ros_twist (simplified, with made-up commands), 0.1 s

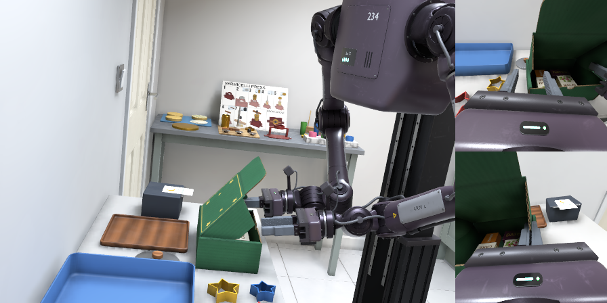R 305 -190 104, 93 -33 -14, -33 -94 -3, 2. L 313 18 123, 90 -39 -20, -41 -91 -6, 52. Base. Camera 816 956 547, -37 -90 -23, -93 35 12

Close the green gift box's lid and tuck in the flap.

right_twist: {linear: {x: 0.000, y: 0.000, z: 0.000}, angular: {x: 0.00, y: 0.00, z: 0.00}}
right_gripper: {position: 0.000}
left_twist: {linear: {x: 0.026, y: 0.032, z: 0.059}, angular: {x: 0.37, y: 0.07, z: -0.64}}
left_gripper: {position: 0.052}
cmd_vel: {linear: {x: 0.000, y: 0.000}, angular: {z: 0.00}}
